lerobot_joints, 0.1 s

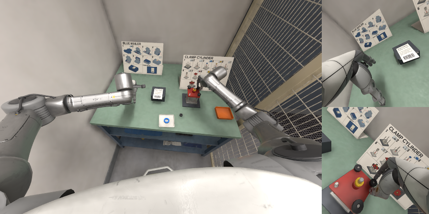R joints 26 44 -25 88 35 -62 29, 705 -416 139, -1 1 -100, 100 -3 -1, 15, tips 15 29 134, 16 74 135, 7 47 74, -10 44 65. L joints 59 42 -77 112 29 -79 88, 642 81 209, 0 0 -100, -100 0 0, 104, tips 9 10 133, 25 -112 135, 6 -113 135, -11 -113 131. Torso joints 867. Base. Camera 127 -13 755, 57 -9 -82, -16 -99 0
{"right_j1.pos": 26.2, "right_j2.pos": 44.4, "right_j3.pos": -24.8, "right_j4.pos": 88.0, "right_j5.pos": 34.6, "right_j6.pos": -62.1, "right_j7.pos": 29.1, "right_grip.pos": 15, "right_thumb_x.pos": 15.0, "right_thumb_y.pos": 29.1, "right_thumb_z.pos": 134.3, "right_index_x.pos": 16.2, "right_index_y.pos": 74.1, "right_index_z.pos": 135.1, "right_middle_x.pos": 7.0, "right_middle_y.pos": 47.3, "right_middle_z.pos": 73.7, "right_ring_x.pos": -10.5, "right_ring_y.pos": 44.0, "right_ring_z.pos": 65.1, "left_j1.pos": 59.0, "left_j2.pos": 41.6, "left_j3.pos": -76.5, "left_j4.pos": 111.6, "left_j5.pos": 28.6, "left_j6.pos": -79.1, "left_j7.pos": 87.8, "left_grip.pos": 100, "left_thumb_x.pos": 8.8, "left_thumb_y.pos": 9.9, "left_thumb_z.pos": 133.1, "left_index_x.pos": 24.9, "left_index_y.pos": -112.5, "left_index_z.pos": 134.8, "left_middle_x.pos": 6.5, "left_middle_y.pos": -112.5, "left_middle_z.pos": 135.3, "left_ring_x.pos": -11.4, "left_ring_y.pos": -113.2, "left_ring_z.pos": 131.3, "t1.pos": 866.6, "forward.pos": 0.0, "left.pos": 0.0, "turn_left.pos": 0.0}

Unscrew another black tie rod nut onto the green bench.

{"right_j1.pos": 27.2, "right_j2.pos": 35.8, "right_j3.pos": -23.0, "right_j4.pos": 86.2, "right_j5.pos": 12.8, "right_j6.pos": -76.6, "right_j7.pos": 56.3, "right_grip.pos": 14, "right_thumb_x.pos": 15.2, "right_thumb_y.pos": 30.4, "right_thumb_z.pos": 134.2, "right_index_x.pos": 16.1, "right_index_y.pos": 73.4, "right_index_z.pos": 135.2, "right_middle_x.pos": 6.9, "right_middle_y.pos": 47.3, "right_middle_z.pos": 77.3, "right_ring_x.pos": -10.5, "right_ring_y.pos": 43.5, "right_ring_z.pos": 68.1, "left_j1.pos": 59.0, "left_j2.pos": 41.6, "left_j3.pos": -76.5, "left_j4.pos": 111.5, "left_j5.pos": 28.6, "left_j6.pos": -79.0, "left_j7.pos": 87.8, "left_grip.pos": 100, "left_thumb_x.pos": 8.8, "left_thumb_y.pos": 9.9, "left_thumb_z.pos": 133.1, "left_index_x.pos": 24.9, "left_index_y.pos": -112.5, "left_index_z.pos": 134.8, "left_middle_x.pos": 6.5, "left_middle_y.pos": -112.5, "left_middle_z.pos": 135.3, "left_ring_x.pos": -11.4, "left_ring_y.pos": -113.2, "left_ring_z.pos": 131.3, "t1.pos": 866.7, "forward.pos": 0.0, "left.pos": 0.0, "turn_left.pos": 0.0}
